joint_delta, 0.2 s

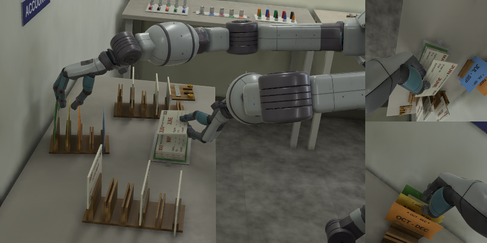R joints 110 14 -80 52 47 -44 40, 1088 -4 154, 28 6 -96, 94 17 29, 15, tips 21 40 153, 34 75 155, 9 75 154. L joints 124 34 -117 121 31 -47 -100, 716 -53 99, 80 -59 -14, 12 -8 99, 0, tips 21 -48 152, 28 -67 154, 6 -67 154. Torso joints 407. Base. Camera 710 1671 907, 1 -91 -42, -100 -5 8

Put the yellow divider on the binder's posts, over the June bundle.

R492499493498492511509500t500499499i499500500 L504490491491521499490500t504466484i501524489m501511495 B500500500
